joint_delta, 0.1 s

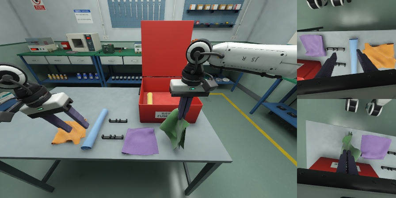R joints 111 34 -99 96 -72 91 -120, 463 -143 1002, -1 0 -100, -1 100 0, 3. L joints 114 73 -107 112 -77 80 -136, 432 310 966, 13 -20 -97, -8 97 -22, 70. Torso joints 333. Base. Head 0 36. Camera 157 0 1317, 81 0 -59, 0 -100 0

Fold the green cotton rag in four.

R500500500500500500500497 B500500500 E500501
